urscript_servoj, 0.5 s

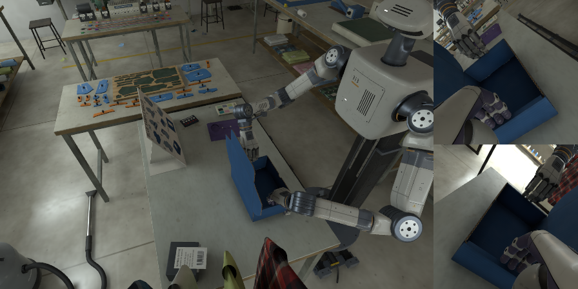R joints 25 28 -25 95 69 -88 -59, 490 -147 877, 1 1 -100, 3 100 1, 40, tips 15 19 124, 21 75 125, 4 73 123, -13 75 121, -28 78 109. L joints 26 32 -28 96 73 -84 -58, 487 159 877, 0 -1 -100, -4 100 -1, 41, tips 15 -19 124, 21 -75 125, 5 -75 124, -12 -75 122, -27 -78 109. Torso joints 762. Base. Camera 876 609 1799, -19 -68 -71, -95 30 -4
servoj([0.4409, 0.4869, -0.4309, 1.6645, 1.1961, -1.5292, -1.0268]) # right
rq_move(149) # right
set_thumb([0.015, 0.019, 0.124]) # right
set_index([0.021, 0.075, 0.125]) # right
set_middle([0.004, 0.073, 0.123]) # right
set_ring([-0.013, 0.075, 0.121]) # right
set_little([-0.028, 0.078, 0.109]) # right
servoj([0.4584, 0.5651, -0.4903, 1.6715, 1.2701, -1.4680, -1.0121]) # left
rq_move(146) # left
set_thumb([0.015, -0.019, 0.124]) # left
set_index([0.021, -0.075, 0.125]) # left
set_middle([0.005, -0.075, 0.124]) # left
set_ring([-0.012, -0.075, 0.122]) # left
set_little([-0.027, -0.078, 0.109]) # left
set_torso([0.762])
set_base([0.000, 0.000, 0.0000])

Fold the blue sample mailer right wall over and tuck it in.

servoj([0.4371, 0.4775, -0.4429, 1.6208, 1.1829, -1.5112, -1.0553]) # right
rq_move(143) # right
set_middle([0.004, 0.077, 0.127]) # right
set_ring([-0.013, 0.076, 0.122]) # right
servoj([0.4549, 0.5542, -0.5029, 1.6266, 1.2568, -1.4520, -1.0417]) # left
rq_move(145) # left
set_index([0.021, -0.074, 0.125]) # left
set_middle([0.003, -0.076, 0.126]) # left
set_ring([-0.012, -0.075, 0.121]) # left
set_little([-0.028, -0.078, 0.109]) # left
set_torso([0.760])
set_base([0.000, 0.000, 0.0001])
